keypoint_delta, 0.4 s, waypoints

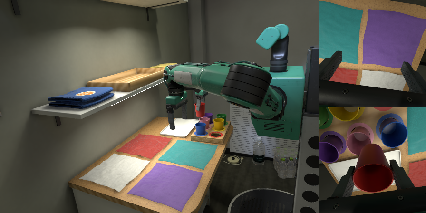R 210 417 1259, -15 98 10, -51 1 -86, 62. L 48 342 862, 0 100 0, -51 0 -86, 110. Base. Camera 601, -3 30 95, 100 10 0

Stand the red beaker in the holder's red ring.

R559507411498499496503499504 L500500500 B500500500
